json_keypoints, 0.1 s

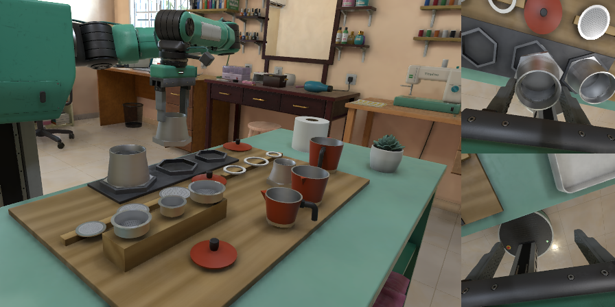R 380 -196 267, 1 0 -100, 0 -100 0, 110. L 406 299 168, 0 -1 -100, 23 -97 1, 67. Base. Camera 1099 -144 337, -69 65 -31, 67 74 6
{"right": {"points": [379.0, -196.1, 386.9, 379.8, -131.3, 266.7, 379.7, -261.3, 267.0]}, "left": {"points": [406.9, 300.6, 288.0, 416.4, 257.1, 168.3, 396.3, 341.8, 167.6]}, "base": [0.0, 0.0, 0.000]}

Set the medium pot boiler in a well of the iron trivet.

{"right": {"points": [379.5, -196.1, 386.7, 380.2, -131.4, 266.6, 380.2, -261.4, 266.8]}, "left": {"points": [403.0, 315.7, 252.0, 414.8, 277.8, 132.0, 390.5, 353.2, 132.0]}}
